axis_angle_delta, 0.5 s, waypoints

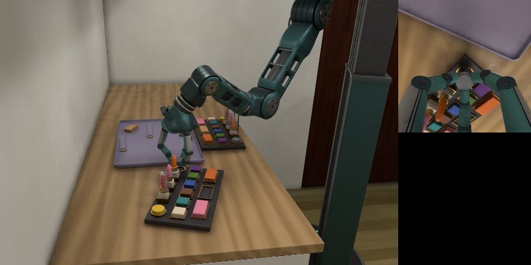R 396 405 55, 0 0 -100, -95 -32 0, 24, tips 0 -21 152, 18 10 152, -17 10 152. Base. Camera 90 1280 510, 25 -89 -37, -96 -28 2

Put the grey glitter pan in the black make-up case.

position: 0.0 0.0 -0.9; rotation: 0.29 -0.20 0.94 0.2; gripper: 1.0; thumb: 0.0 1.0 -0.5; index: -1.2 -0.8 -0.6; middle: 1.2 -0.8 -0.6
base: 0.0 0.0 0.0
